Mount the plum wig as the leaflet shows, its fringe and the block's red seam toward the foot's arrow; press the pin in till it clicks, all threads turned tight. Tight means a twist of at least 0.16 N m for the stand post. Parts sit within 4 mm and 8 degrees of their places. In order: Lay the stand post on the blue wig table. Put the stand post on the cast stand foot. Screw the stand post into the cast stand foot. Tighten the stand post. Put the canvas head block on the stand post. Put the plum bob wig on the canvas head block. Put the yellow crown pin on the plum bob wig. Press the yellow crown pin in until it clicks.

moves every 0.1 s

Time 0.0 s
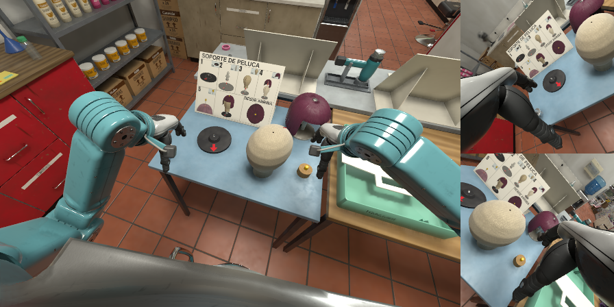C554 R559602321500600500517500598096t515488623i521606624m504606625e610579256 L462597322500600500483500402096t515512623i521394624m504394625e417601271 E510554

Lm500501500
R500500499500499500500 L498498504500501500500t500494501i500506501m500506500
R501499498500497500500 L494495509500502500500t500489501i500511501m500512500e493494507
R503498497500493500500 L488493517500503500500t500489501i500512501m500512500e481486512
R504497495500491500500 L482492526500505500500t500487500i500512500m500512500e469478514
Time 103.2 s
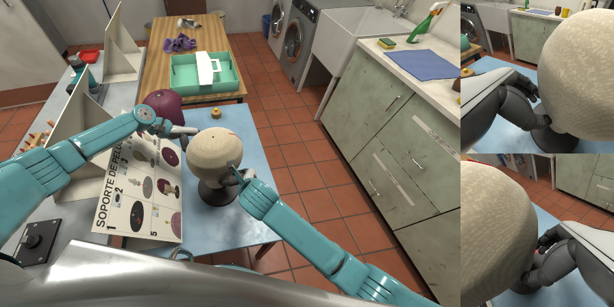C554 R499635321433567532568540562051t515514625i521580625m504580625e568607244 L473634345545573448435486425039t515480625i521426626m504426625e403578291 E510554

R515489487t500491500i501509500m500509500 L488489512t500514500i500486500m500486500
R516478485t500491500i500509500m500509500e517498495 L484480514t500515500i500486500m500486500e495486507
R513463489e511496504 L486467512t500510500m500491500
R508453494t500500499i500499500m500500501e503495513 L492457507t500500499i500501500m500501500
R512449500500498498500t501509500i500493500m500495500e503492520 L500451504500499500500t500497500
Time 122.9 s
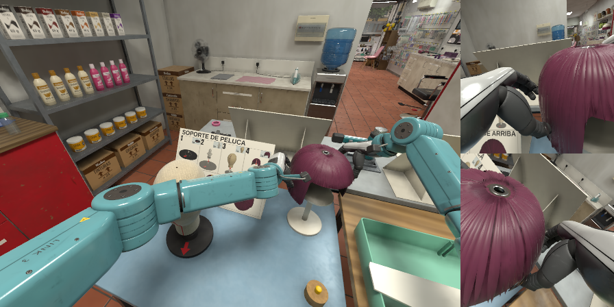C534 R592596369482598496488502599059t513509624i520583626m504583625e598568279 L549597367560575528506530405058t508490624i520416625m504419625e454566301 E506534

R473460495500502501500t503505500i501497500m500499500 L481458496500503499500t507497501m500499500e471480510
R461467493500503501500i501498500m500501500 L468466495500504499500i501502500e460484509
R452474491499503500500t504502500i501499500 L460473495500504499500t507498501e452487505
R449478490499504500500 L456478495500505499500e450488501
R448480490500504501500t504501500i501499500m500501500 L455479495500505500500i500501500
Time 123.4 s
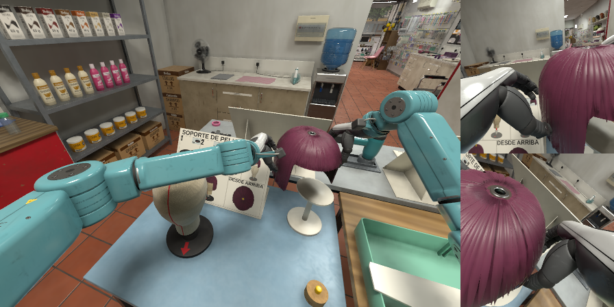C534 R574580365482598497494502600058t511510624i520584626m504583625e596568281 L531581365562574525501531405060t509492624i521416625m504418625e433558305 E506534

R447481490500504501500t504501500 L455479495500505500500t506498500
R447481490500504501500i501500500 L455480494500505500500
R447481490500504501500t505500501 L454480494500506499500t506497500e453484487
R447481489500503501500 L454481494499506499500e454481484
R447481489500504501500 L454482494499505499500
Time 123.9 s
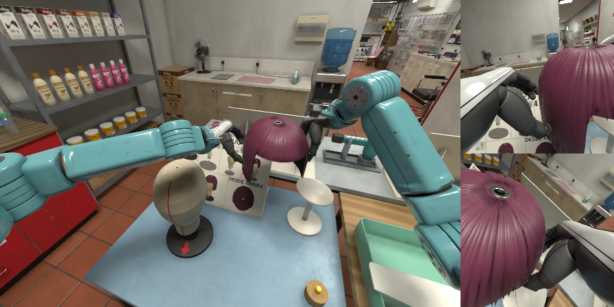C534 R549571360481598499502501600059t510510624i520584625m504583625e586567286 L506572363564574520493531405060t509492624i520416625m504418625e408551299 E506534

R447482490499504500500e473488513 L454482494500505500500t506498501
R446483490500504500500m500501500e479479512 L454483495500505500500
R446484489500504501500t505502500e484473511 L454484495500505500500
R446485489500504501500i501499500e484469510 L454485494500505499500m500499500
R446486489500504501500t505503500m500499500e481466510 L454486494500506499500
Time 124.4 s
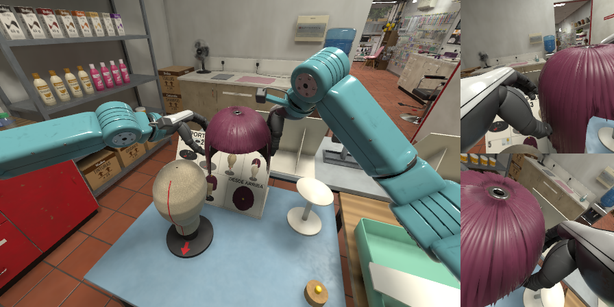C534 R523563355482598500510502599059t510510624i520584625m504584625e575556292 L481564362565575515486531406060t509492624i520416625m504418625e388543287 E506534

R445486489500504501500e477464508 L454486494500506500500
R446486489500504501500t505502500e473462506 L454486494500505500500t506497500
R446486489500504501500i501500500e466465504 L454485494500505500500t506496500i501502500m500501500
R446486489500505501500t505501500m500501500e461469501 L454486494500505500500
R449488490501504501500e461470499 L457489494500505499500
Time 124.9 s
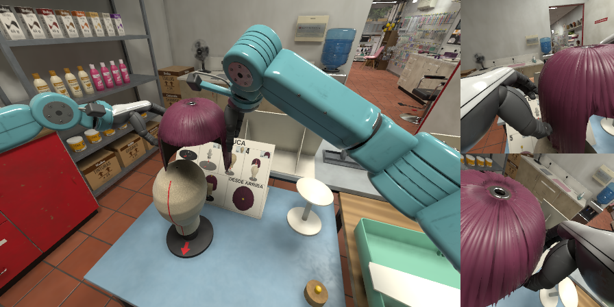C534 R497556350482598501518503598059t510510624i520584625m504583625e561539294 L455557360566575510479531407060t509492624i520416625m504417625e377542274 E506534

R455490491501503500500e467470495 L463491494500505499500t506497501
R467497493500503501500e475478495 L475497495500504500500i501502500
R481505497t505501501e487490497 L489505497t506498501m500499500
R491508499e496498499 L499509498
R496505500 L503506498
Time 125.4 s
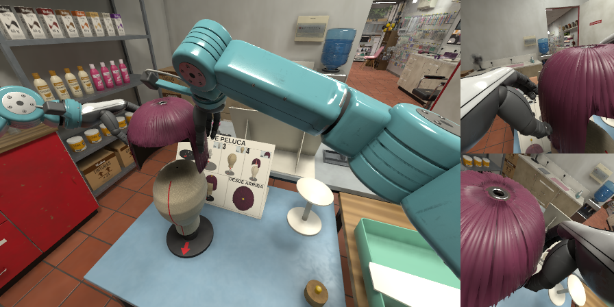C534 R483556347482598502522502597060t509509624i520583625m504584625e551530293 L442557358566575507475531408060t509492624i520416625m504417625e374543269 E506534

hold
Rt506501500
hold
R498501500 L505500498499501500500
R499506501500499501500e504499500 L506505497498501500500
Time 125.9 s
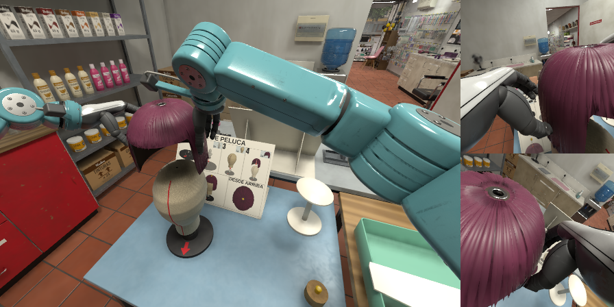C534 R483557347481598502522502598060t510509624i520583625m504584625e551530293 L442558358566575507475531408061t509492624i520416625m504417625e374543269 E506534

R500513501499499502500e506499501 L506511497498500501500
R499521501499499502500e506498501 L506521497t506497500
R498528500e505498501 L505528497
R497531500e504501501 L505533498
R497533500e502508502 L505534498
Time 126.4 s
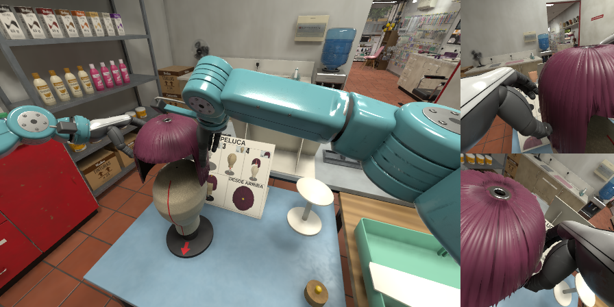C534 R484568348480598501521504598060t510509624i520583625m504584625e555530293 L443569358565576506475529408061t510492624i520416625m504417625e374546268 E506534

R498534500e503513502 L505534498
R497534499 L505534497t506498501
R497533500 L505534497i501501500
R497533500e499523502 L504534498
R497532500 L505533498
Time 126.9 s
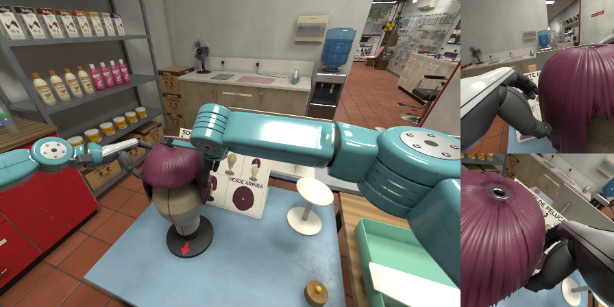C534 R484586348480598500521504598060t510509624i520583625m504584625e556539294 L442587358565576506475529408061t510492624i520416625m504417625e374552268 E506534

R497531500 L505531498
R497524500 L505525497
R497516500 L505517498
R497508499 L505509498
hold
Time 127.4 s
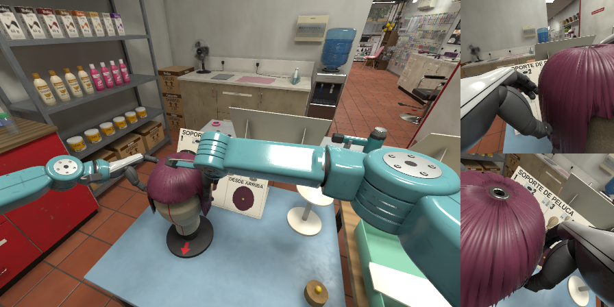C534 R484597348480598501521504598060t510509624i520583625m504584625e556546294 L443598358565576506475529408061t510492624i520416625m504417625e376557269 E506534

hold
hold
R497502500 L505502498
R497504501 L505504498
R497505501 L505505498
R497504500 L505505498
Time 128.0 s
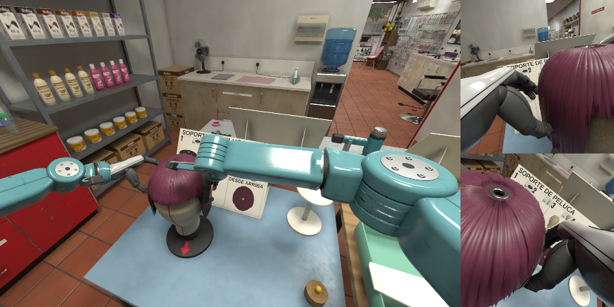C534 R484599348480598500521504598060t510509624i520583625m504584625e556547294 L442600358565576506475529408061t510492624i520415625m504417625e376558269 E506534

R497504500 L505505498
R498504500 L505504498
L505503498
hold
R497500500 L505501498
R497500500500500500500
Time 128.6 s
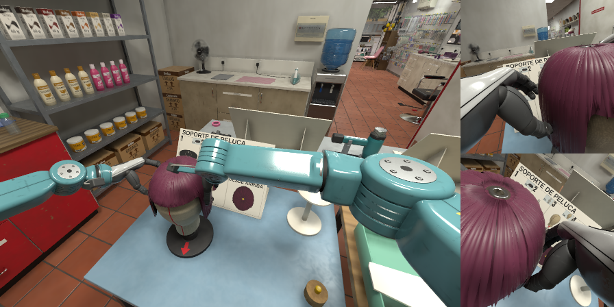C534 R484601348480598501521504598060t510509624i520583625m504584625e556548294 L442601359565576506475529408061t510492624i520415625m504417625e376559269 E506534

Lt505497501
R497500500 E498509
E491531
E483559
E479575
